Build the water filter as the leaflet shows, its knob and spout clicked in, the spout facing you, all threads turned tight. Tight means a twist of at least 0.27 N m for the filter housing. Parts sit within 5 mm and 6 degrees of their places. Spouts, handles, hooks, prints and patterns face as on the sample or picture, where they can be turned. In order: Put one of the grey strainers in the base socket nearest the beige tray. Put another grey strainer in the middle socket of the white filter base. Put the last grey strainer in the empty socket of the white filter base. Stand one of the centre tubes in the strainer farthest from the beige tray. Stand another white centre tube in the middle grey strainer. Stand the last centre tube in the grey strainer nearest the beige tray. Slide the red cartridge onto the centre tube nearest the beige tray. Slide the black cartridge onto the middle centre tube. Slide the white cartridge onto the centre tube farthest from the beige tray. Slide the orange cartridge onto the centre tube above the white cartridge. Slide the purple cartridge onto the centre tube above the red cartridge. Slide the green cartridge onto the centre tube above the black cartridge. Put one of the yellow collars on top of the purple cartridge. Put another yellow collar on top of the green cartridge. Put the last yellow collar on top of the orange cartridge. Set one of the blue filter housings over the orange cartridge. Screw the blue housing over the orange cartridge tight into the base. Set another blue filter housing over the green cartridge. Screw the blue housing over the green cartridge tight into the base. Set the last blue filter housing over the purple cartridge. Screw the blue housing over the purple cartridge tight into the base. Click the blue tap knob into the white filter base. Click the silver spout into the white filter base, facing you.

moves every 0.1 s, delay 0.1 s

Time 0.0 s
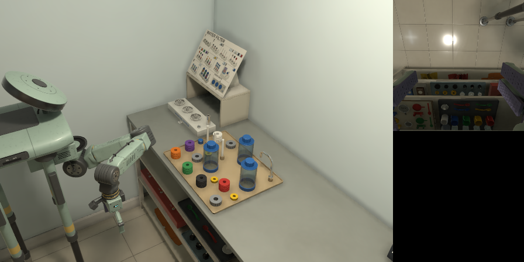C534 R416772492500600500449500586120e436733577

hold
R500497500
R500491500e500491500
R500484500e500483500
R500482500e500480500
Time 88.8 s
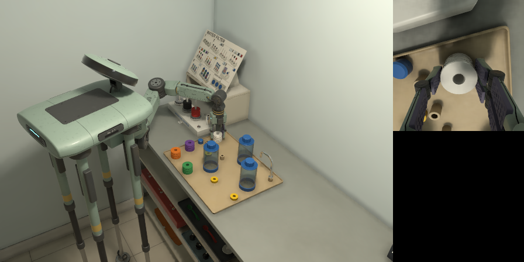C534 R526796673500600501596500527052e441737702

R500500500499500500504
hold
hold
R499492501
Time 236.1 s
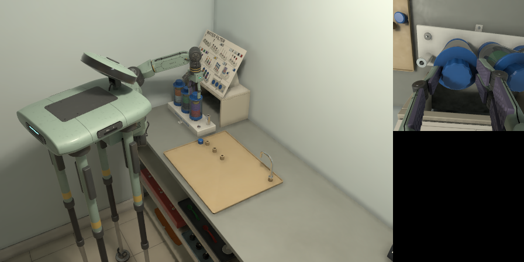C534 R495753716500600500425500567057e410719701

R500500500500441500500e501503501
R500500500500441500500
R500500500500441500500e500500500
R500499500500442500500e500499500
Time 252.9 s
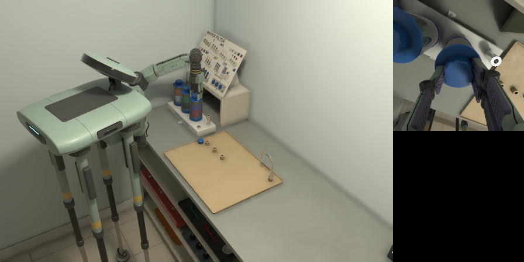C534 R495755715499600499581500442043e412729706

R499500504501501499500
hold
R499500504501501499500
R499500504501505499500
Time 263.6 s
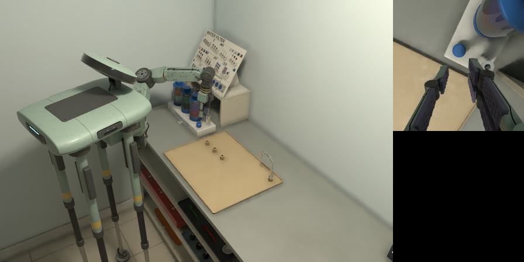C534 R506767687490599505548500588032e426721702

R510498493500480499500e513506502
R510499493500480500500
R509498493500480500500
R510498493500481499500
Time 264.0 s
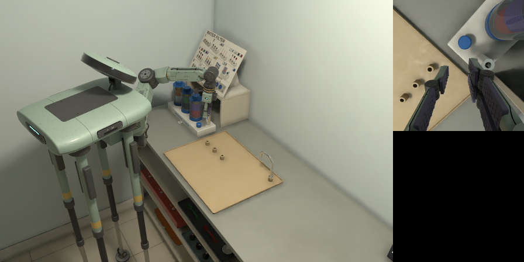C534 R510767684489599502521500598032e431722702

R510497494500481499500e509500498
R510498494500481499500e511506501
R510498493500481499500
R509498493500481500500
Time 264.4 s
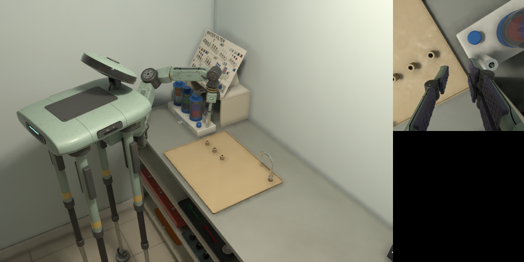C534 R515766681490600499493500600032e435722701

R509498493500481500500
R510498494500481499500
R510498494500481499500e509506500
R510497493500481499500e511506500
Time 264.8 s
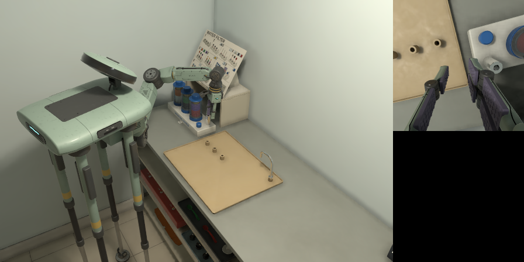C534 R519765678491600497466500594032e438722700

R510498493500481500500
R510497493500481500500
R510498493500481499500e508501498
R510498494500481499500e509507501
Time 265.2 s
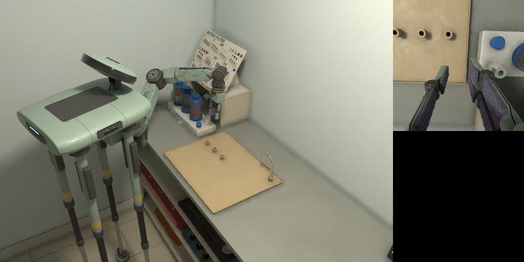C534 R523763675493600495442500581032e442722699

R510498494501481499500
R510498493501481500500
R509498493500481500500e508500497
R510498493500480499500e510506500
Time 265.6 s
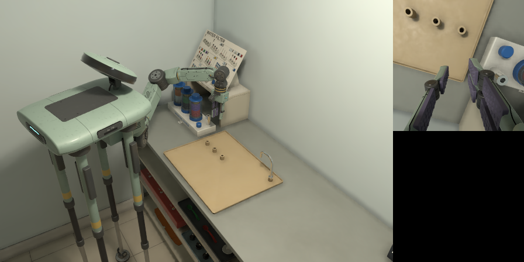C534 R527763672495600494421500562032e445722698

R510498494500481499500
R510498494501481500500
R510498493501481500500
R510498493500481500500e509503497
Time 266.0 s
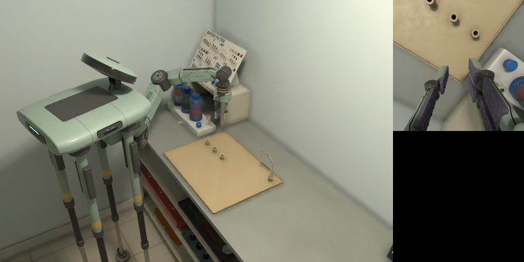C534 R531762670497600494407500537032e449722697

R510498494500481499500e510506499
R510498494500480500500
R510497494501481500500
R510497493501481500500
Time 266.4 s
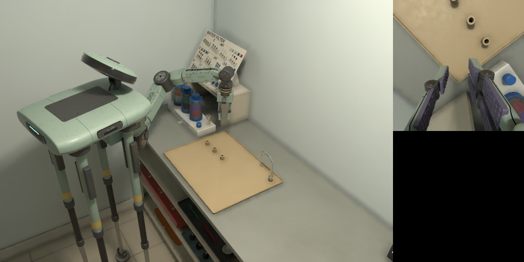C534 R535761667499600493401500510032e452723695

R510498493501481500500e510504497
R510498493500480499500e510506498
R510498494500480499500
R509497494501481500500
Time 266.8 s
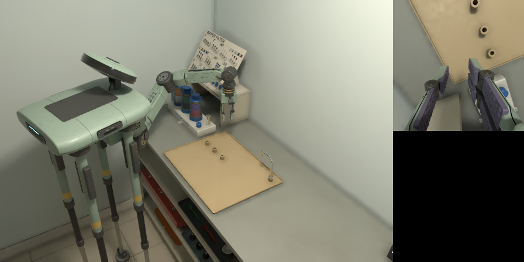C534 R540760664501600494402500482032e456723694

R509497493501481500500
R510498493500481500500e509499494
R510498494500482500500e512505496
R507499495500486500500e510504497
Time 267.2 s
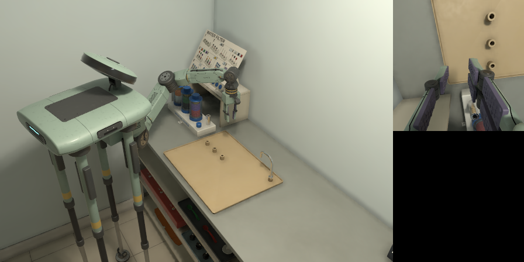C534 R543759662502600495410500456032e460723691

R505499497500491500500e505501498
R502500499500496500500
hold
hold
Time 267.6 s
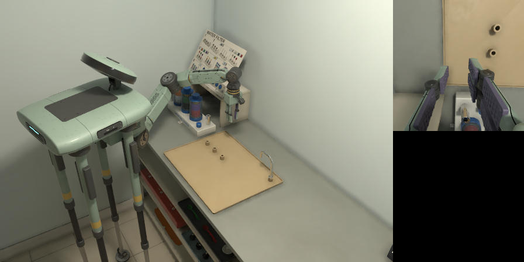C534 R545759661503600496416500446032e461723691

hold
hold
B499497500
B498493500
B497488500
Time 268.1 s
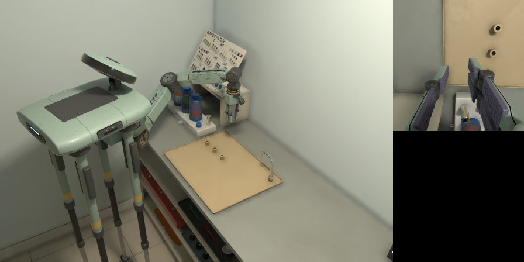C534 R546759659503600496416500446032e462723690

B495483500
R500500500 B494478500
B493473500
B492469500
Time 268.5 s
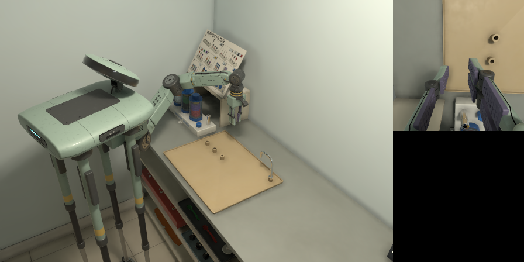C534 R550758652503600496416500446032e466723682

B491466500
B490463500
B489460500
B488458500
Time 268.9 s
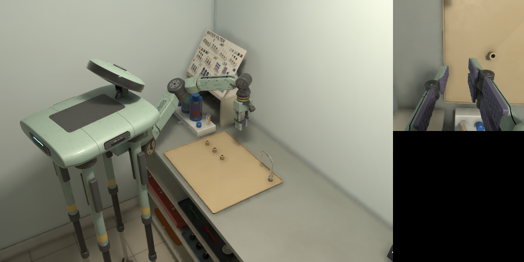C534 R559759637503600496416500446032e474723669

B488456500
B488455501
B488455501
B488454500
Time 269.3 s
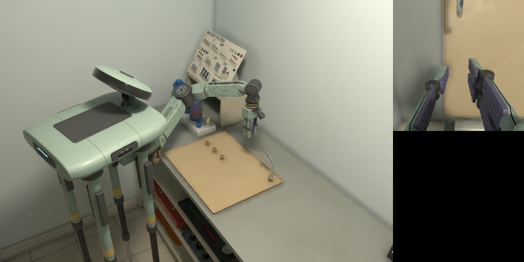C534 R568759622503600496416500446032e484723652

B488455500
B488457500
B488459500
B489462500
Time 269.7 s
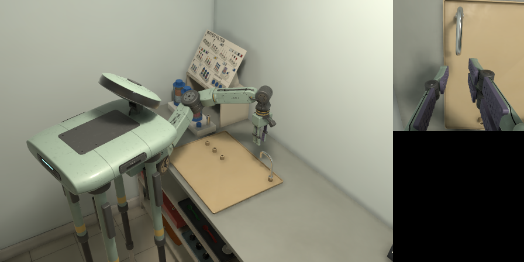C534 R577759606503600496416500446032e493723636

B491464500
R500500500 B492468500
B492472500
B493476500
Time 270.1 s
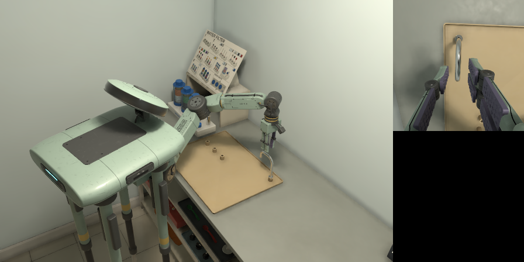C534 R585759592503600496416500446032e500723624

B495480500
B496485500
B497490500
hold
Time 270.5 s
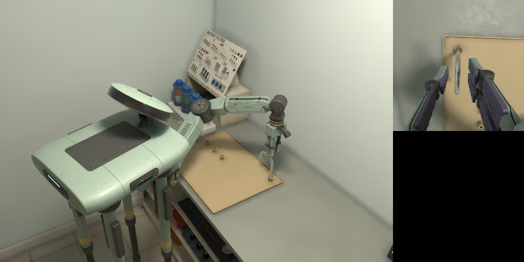C534 R588759587503600496416500446032e504723617

hold
hold
hold
hold
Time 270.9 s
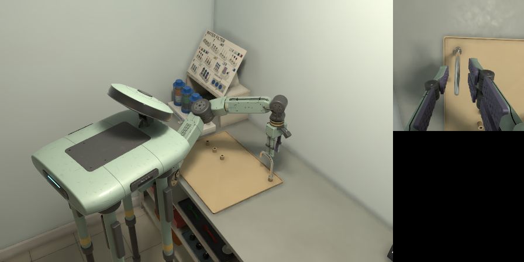C534 R588759588503600496416500446032e504723617

R501507499500502500500
R502516499500503500500
R503529499500503500500
R502538499500502500500
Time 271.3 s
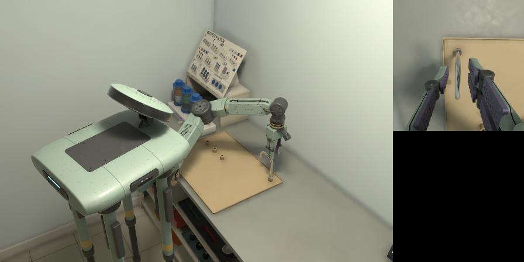C534 R589765587503600496414500449032e505726619

R500542499e498516509
R500541500
R500532500
R500522500500500500468
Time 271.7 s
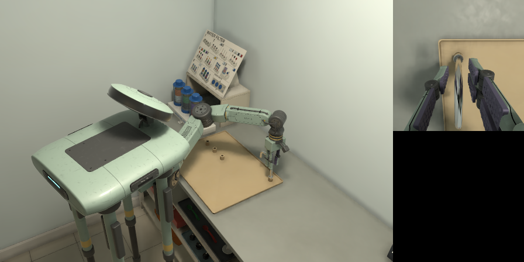C534 R589781587502600496413500450032e504733622

R500511500
R500504500
hold
hold
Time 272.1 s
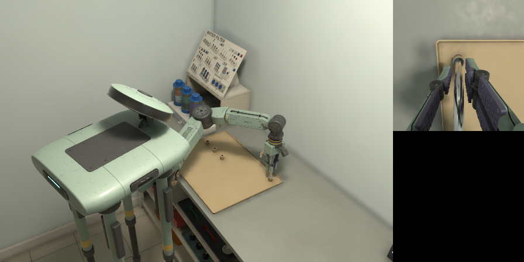C534 R589784587502600496414500450013e504734623

R500500500
hold
hold
hold
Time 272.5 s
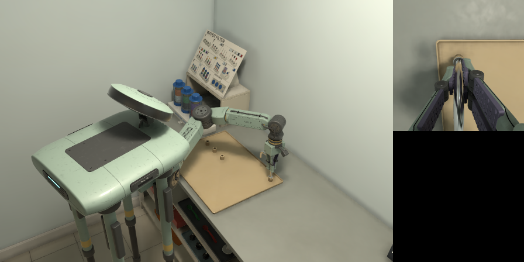C534 R589784587502600496414500450010e504734623

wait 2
R499500501
hold
R499500501500500500500
hold
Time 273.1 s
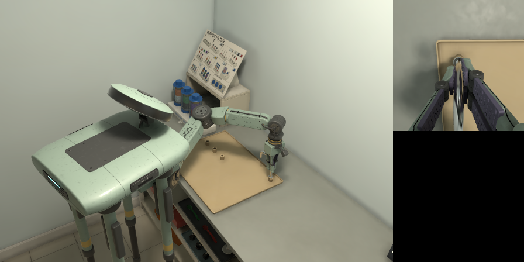C534 R589784587503600496413500450010e504734623

hold
R499492501
R499483501
R497472504500499500500
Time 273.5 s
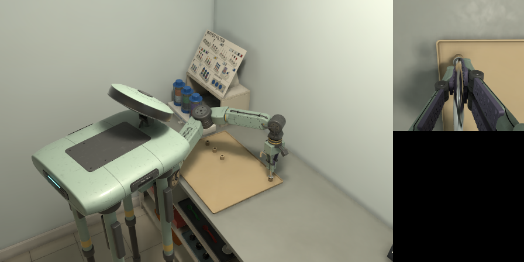C534 R589781587503600495414500450010e504733623

R493469508501497500500e493483497
R484472520501492501500e482483502
R475475530500487501500e471485508
R469476537500485500500e464487511
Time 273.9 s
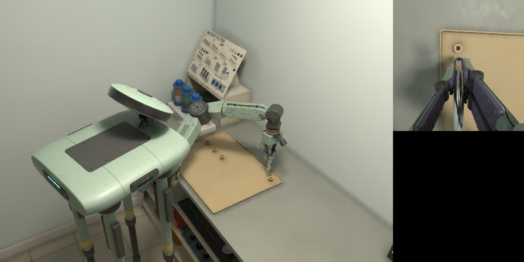C534 R583769594503600496419500441010e497727624

R466475538500484500500e462487510
R465476536500484501500e462488507
R464477535501484501500e463488505
R464477535501484501500e464488503
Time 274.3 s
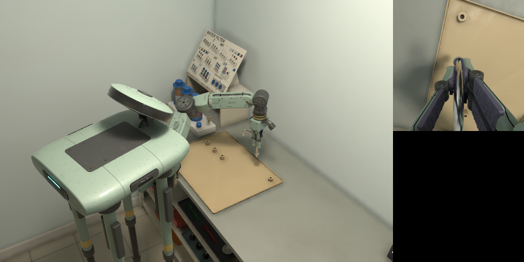C534 R566758611504600498437501422010e480722627

R463477535500483501500e464489501
R462481536500483501500e463491500
R461487537500483501500e464494500
R460493537500483501500e463496500
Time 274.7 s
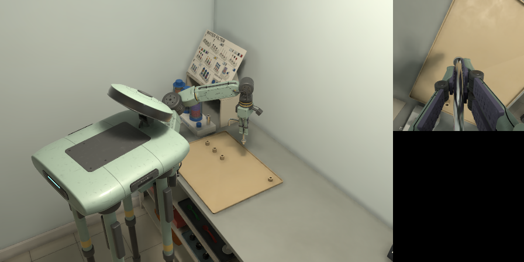C534 R552752625504600498455500411010e464719628

R460498538501482501500
R460501540501482502500
R462502540500482502500
R463502541500482501500e473501497
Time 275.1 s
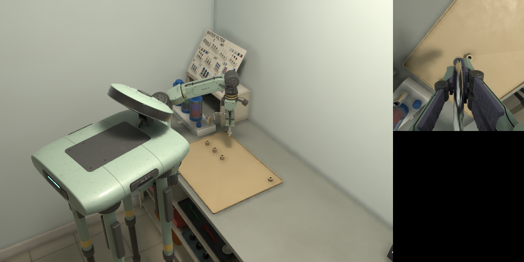C534 R536751641502600499480500402010e450719628

R464502543500482501500e475501496
R466502545501482501500e481501497
R469502546501482501500e487502498
R471502548500482501500e493502499
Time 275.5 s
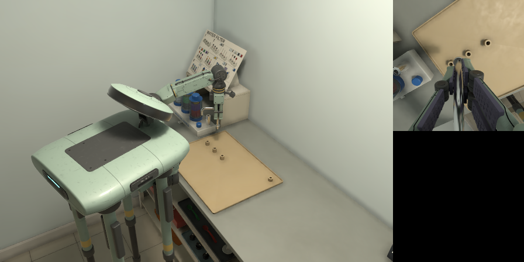C534 R522752659502600500506500400010e442720626

R474502549500483501500e500503501
R478502551501482501500e507503503
R481502552501482501500e514504505
R486502551501483501500e523505507
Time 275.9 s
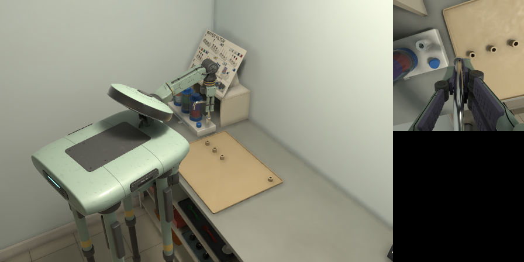C534 R512753680501600499531499405010e444722628

R490502549501484501500e530505507
R495502538501488501500
R498501525501492500500
R500500512
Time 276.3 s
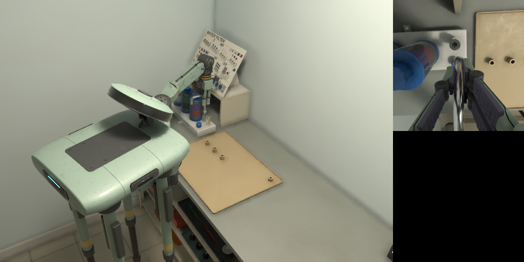C534 R508754697500600499548499412010e456724630

R501499504501499500500
hold
hold
hold
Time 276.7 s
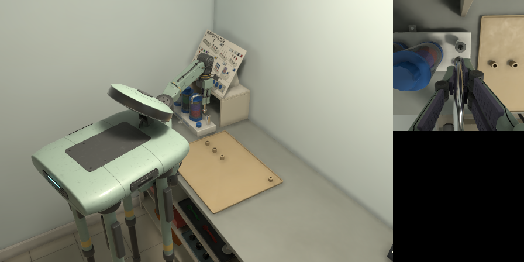C534 R508754698500600500549500413010e456724630

hold
R506501502
R512503504
R515507505500499501500
R512509505
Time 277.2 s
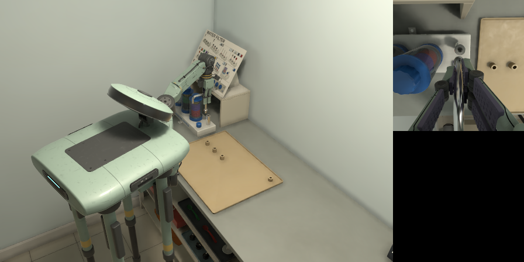C534 R511755699500600500549500413010e462725631

R507511503
R503512501
R500513500
R500513500500500499500
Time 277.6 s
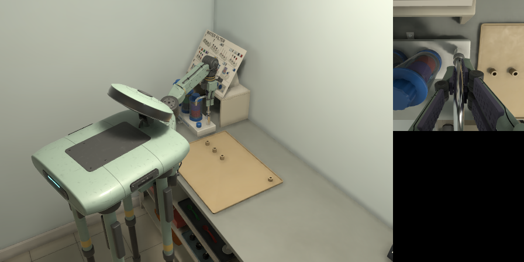C534 R514759700499600500550501413010e462728632

R500513500
R500513500
R500512500
R500514501
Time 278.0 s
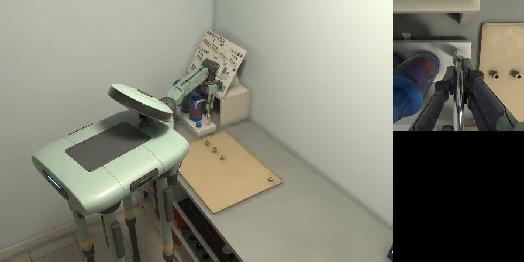C534 R514764699500600501550501413010e459729633

R500514501e495502501
hold
R501514501
hold
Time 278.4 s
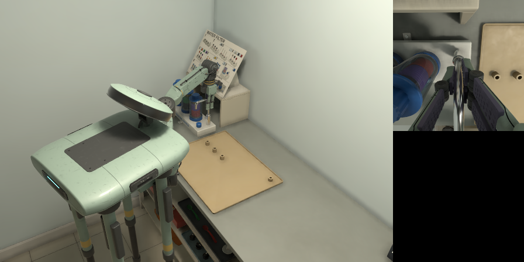C534 R514764699500600501550501413010e458729633

R501513501
R501510501
R501505501
R501501501
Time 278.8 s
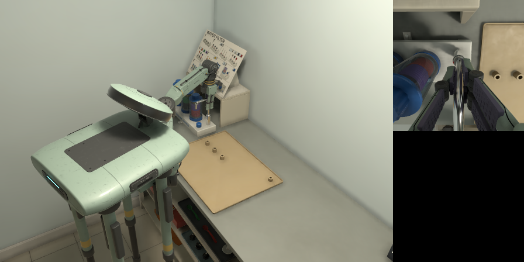C534 R514764699499600501550501413009e459729633

R501498501
R502497501
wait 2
R502498501499500499518
hold
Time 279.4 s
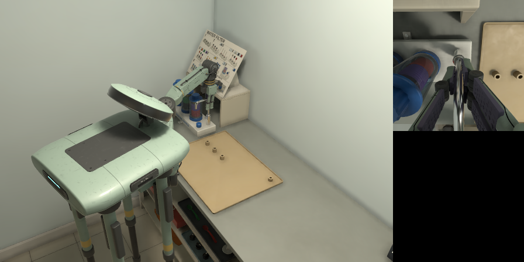C534 R514764699499600501550501413009e459729633

R502499501
hold
R500500500
R499497500
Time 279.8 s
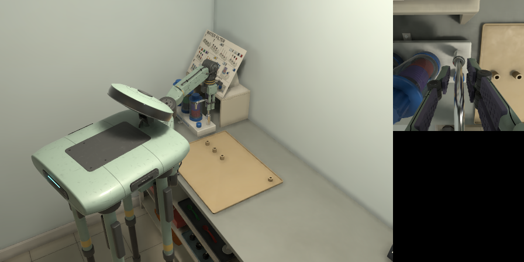C534 R514764700500600500550500413028e460729633

R500492500
R500485500
R500473500501500500500
R500462500502500500500
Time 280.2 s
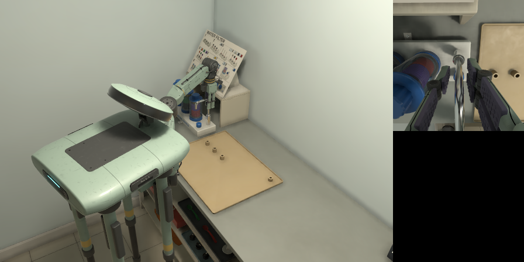C534 R514759700500600500550500413028e463726632

R501459499504500499500
R498461499507500498500
R490472496508500497500e476482492
R482484491506500498540e460485491
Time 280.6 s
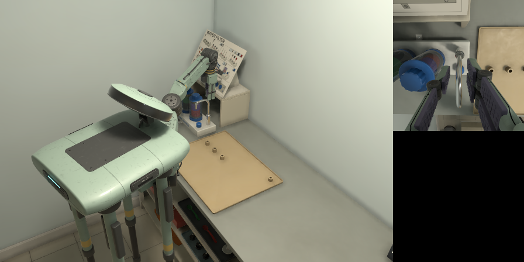C534 R513743699502600507550505413028e462719628

R472492485504499499540
R468496481502500500540
R473498483501500500537
R482499489
